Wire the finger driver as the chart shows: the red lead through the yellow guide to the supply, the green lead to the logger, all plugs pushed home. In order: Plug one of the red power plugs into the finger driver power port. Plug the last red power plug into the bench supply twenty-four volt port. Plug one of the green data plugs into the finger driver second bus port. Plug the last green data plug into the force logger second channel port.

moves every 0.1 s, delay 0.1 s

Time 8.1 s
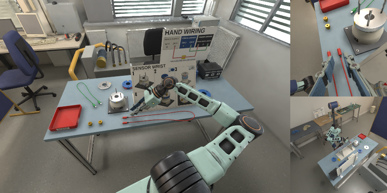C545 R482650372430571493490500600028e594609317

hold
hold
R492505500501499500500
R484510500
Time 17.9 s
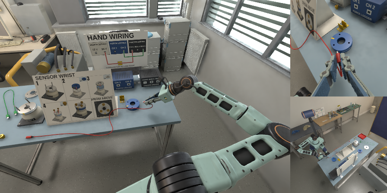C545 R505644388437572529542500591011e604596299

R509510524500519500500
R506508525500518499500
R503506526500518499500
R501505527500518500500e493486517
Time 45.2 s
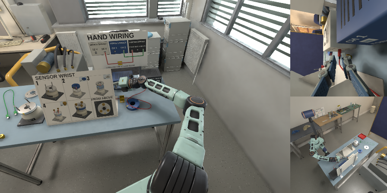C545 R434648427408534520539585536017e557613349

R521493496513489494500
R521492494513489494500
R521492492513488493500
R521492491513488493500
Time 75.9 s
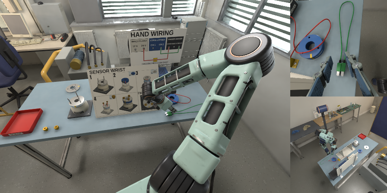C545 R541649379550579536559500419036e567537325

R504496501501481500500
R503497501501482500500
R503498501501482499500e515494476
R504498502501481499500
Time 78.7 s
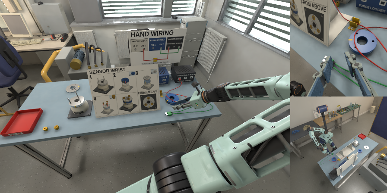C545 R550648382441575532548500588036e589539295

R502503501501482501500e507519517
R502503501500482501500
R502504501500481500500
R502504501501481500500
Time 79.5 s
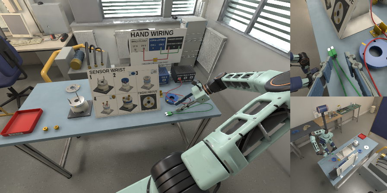C545 R552652382432573495493500600036e590556313

R500501501500493500500
R500500500
hold
hold
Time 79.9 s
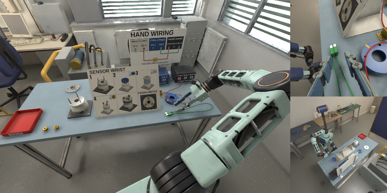C545 R552652383433573488483500599036e590558315

R489501501500500500491
R478503501
R470505502
R470507501500501500500
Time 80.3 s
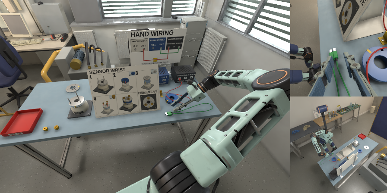C545 R544654383433573488483500599027e588556317

R481510501
R492512501
R497509505
R498504509
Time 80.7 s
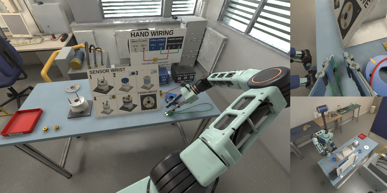C545 R539657384432573488483500599028e587557320

R498504513
R498504512e499508506
R498505511e500508505
R499503507
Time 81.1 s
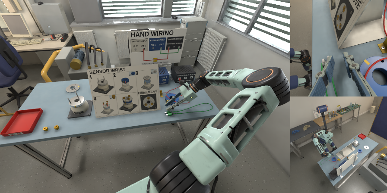C545 R538658388432573488484501599027e586560322

R500499503
hold
hold
hold
R501498491
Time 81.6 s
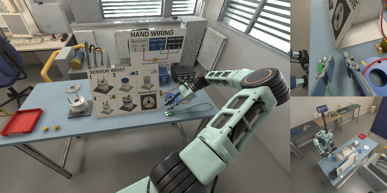C545 R538658389432573489484500599027e586560323

R501497482
R502502483
R501507491
R500507500
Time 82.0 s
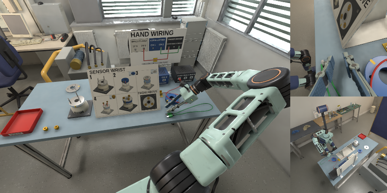C545 R538658384432573490484499599026e587558319

R499505506
R498501511
R498500511
R498500509
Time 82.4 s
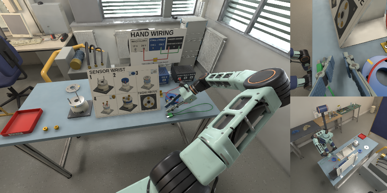C545 R538659387432573489484500599027e586560322

R499500506
R500500503
hold
hold
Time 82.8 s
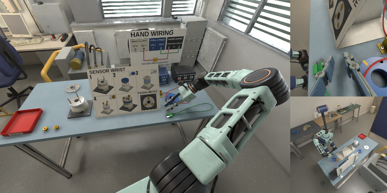C545 R538659389432573489484500599027e586560323

R500503500
R500506500
R500507500
R500506500
hold
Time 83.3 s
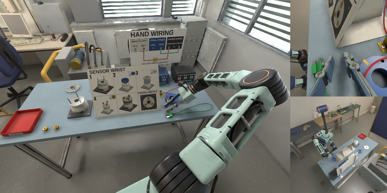C545 R538661389432573489484500599027e586562324

hold
R500496500500500500491e502499497
R500488499e501493495
R501481495496499499500e497490498
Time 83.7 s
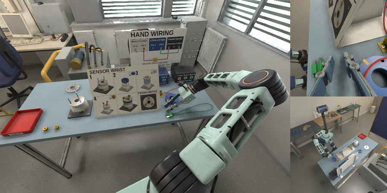C545 R538660389432572489484500599022e586561323

R504481490491499499500e493491503
R506489486487498499500e491497509
R507498483485497498500e491503513
R506502483484497497500e491506514
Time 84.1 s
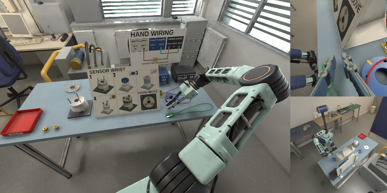C545 R540653384434571477482514597018e583559326

R506502485486497496500
R503501491492498498500
hold
hold
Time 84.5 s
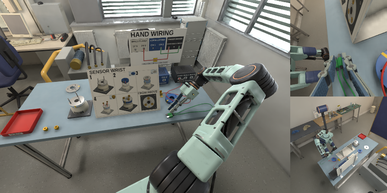C545 R542654379437569464480531593018e580561329

R500500500
R500501500500500499500
R500505501498502499500
R500510501496504499500
R500511501496503499500
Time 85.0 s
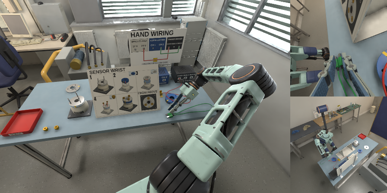C545 R542656379437569464483534593018e580562330

R500509501
R500506500499501500500
R500503500
R500503503
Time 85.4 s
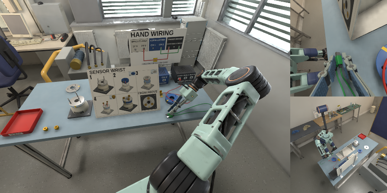C545 R542659379437568463485536592019e580564332

R499502506
R498503509
R498503511
R498503512
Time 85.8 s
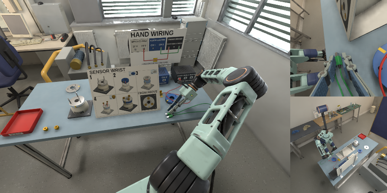C545 R541658382437568462485537592019e578566334

R497503514
R497504513
R498504511
hold
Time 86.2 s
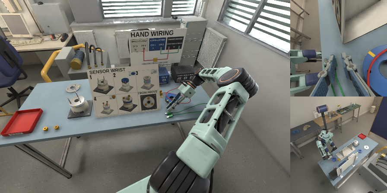C545 R540659387437568462485537592018e575570337

R500501502
hold
hold
hold
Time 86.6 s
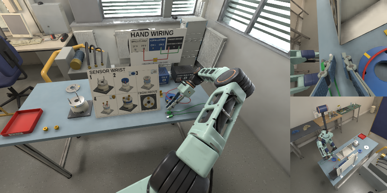C545 R540659388437568463485536592018e575570338

R501493499501500500500
R502486498502500501500
R504487495507500502500e513485482
R507493491513500503500
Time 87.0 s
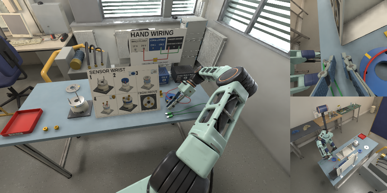C545 R541656387436569465485534593018e578566334

R510496488516500503500
R510497488516500503500
R510499489515500502500
R509499490514500501500
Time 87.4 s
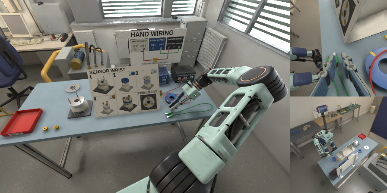C545 R545654382433572481483510598018e587557320

R505499494509500501500
hold
hold
hold
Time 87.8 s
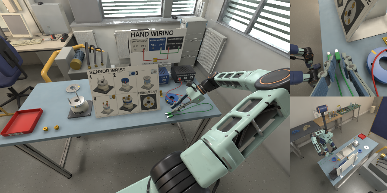C545 R546654380433573489483500599018e589555315

R501500499
hold
R502501499
hold
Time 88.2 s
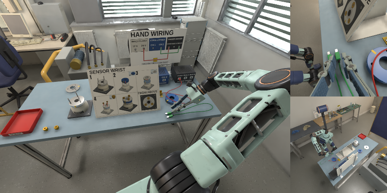C545 R546654380432573489483500599018e589555315

hold
hold
R493500500494499499500
R487501499488499498500
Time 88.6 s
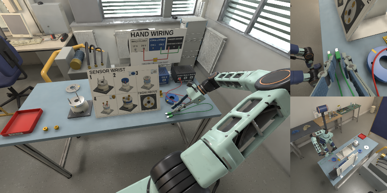C545 R547654380433573488483501599018e588556317

R484504500485499497500
R486506499485499497500
R491508499489499498500
R496508500494500499500
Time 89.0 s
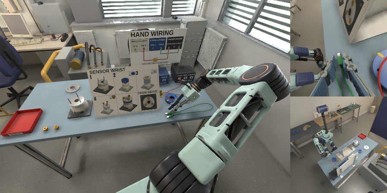C545 R541656380436571472482522596018e582559327

R499506500
R500505500e502505500
R500503502501500500500e503504499
R500501503502500500500
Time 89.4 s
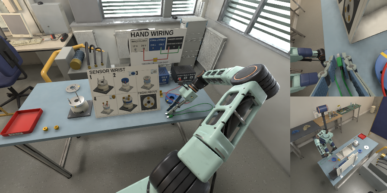C545 R540658380436570469483526595018e582561328

R499502504506500501500
R499503504510500502500
R500503505513500502500
R500502507513500502500
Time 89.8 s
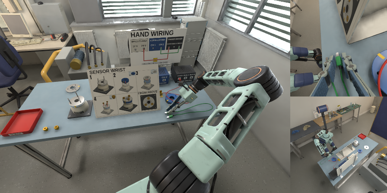C545 R540660381435572477482515597018e584560324

R499500508511500502500
R499500509508501501500
R499498505504501501500
R499495502500500500500
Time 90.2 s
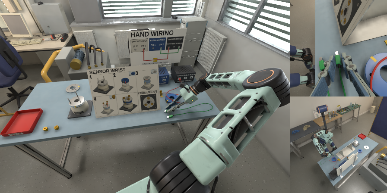C545 R539660385433573488482501598018e587560321

R501491501495500499500
R501487502489500498500
R502489504484500498500
R502494506482499497500e482517528
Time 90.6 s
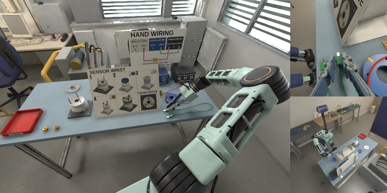C545 R540656386434573480483512598018e582559327

R502499506482499497500
R501502505483500497500
R500502503489500498500
hold
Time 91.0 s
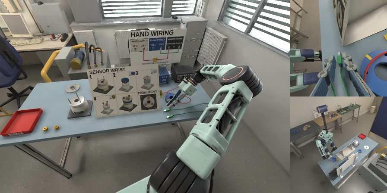C545 R541655388438568461484537591018e575568337

hold
hold
hold
hold
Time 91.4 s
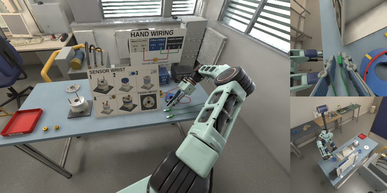C545 R541655388438568461484538591018e575568338

R499500501
hold
R499500501
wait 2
R501503499497506500500
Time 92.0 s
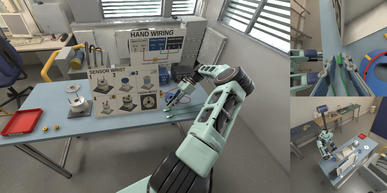C545 R540655388438568461484538591018e574568338

R501506499493511500500
R501509498493510500500
R501510499496507500500
R500509499498504500500
